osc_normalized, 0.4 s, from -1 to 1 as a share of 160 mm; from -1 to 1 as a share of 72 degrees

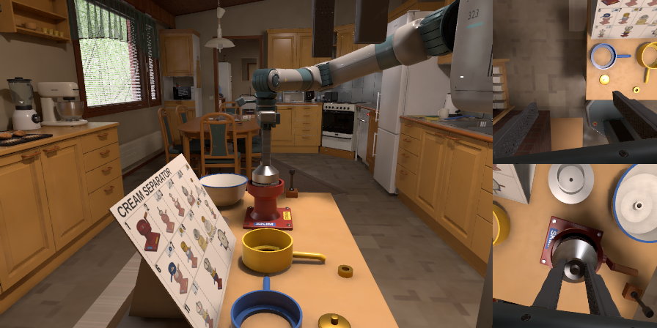R 552 -361 205, 0 0 -100, -1 -100 0, 33. L 554 320 494, 0 0 -100, 0 -100 0, 128. Base. Camera 674 667 449, -6 -97 -24, -100 6 -1

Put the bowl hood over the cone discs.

[0.001, 0.000, -0.014, 0.000, 0.000, 0.000, 0.64, 0.000, 0.000, 0.000, 0.000, 0.000, 0.000, -1.00, 0.000, 0.000, 0.000]
